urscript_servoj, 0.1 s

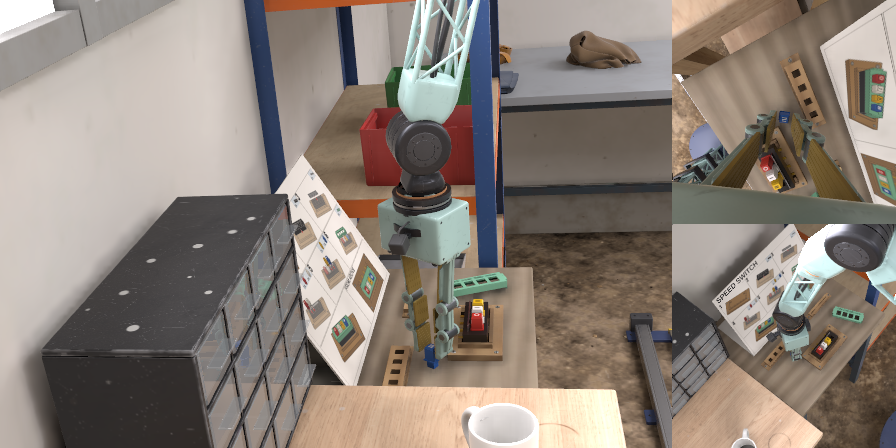R joints -17 43 121 0 16 -39, 646 191 53, 0 0 -100, 84 -55 0, 31. Torso joints 160. Camera 501 1430 804, 20 -90 -39, -98 -18 -10
servoj([-0.3016, 0.7504, 2.1181, -0.0055, 0.2777, -0.6828])
rq_move(210)
set_torso([0.160])

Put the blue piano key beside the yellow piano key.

servoj([-0.3017, 0.7565, 2.1193, -0.0061, 0.2687, -0.6823])
